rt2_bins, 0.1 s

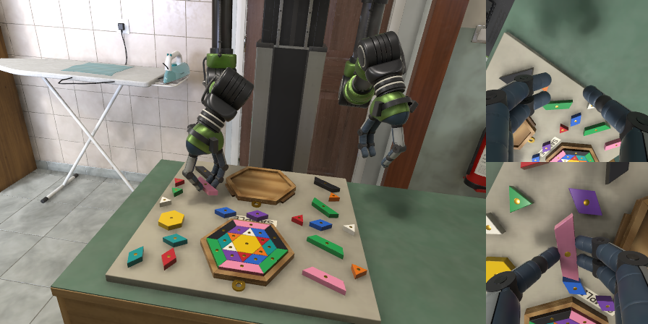R 490 -167 894, -2 0 -100, -70 71 1, 15, tips 0 -16 145, 12 16 147, -12 17 146. L 425 232 989, 0 0 -100, 85 52 0, 35, tips 0 27 146, 12 -25 146, -12 -25 146. Base. Camera 1164 6 1307, -89 -11 -45, -15 99 5

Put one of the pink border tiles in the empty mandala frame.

0 109 144 129 130 132 152 254 128 128 128 128 128 128 128 128 128 128 128 128 128 128 128 184 128 128 128 128 128 128 128 128 128 128 128 128
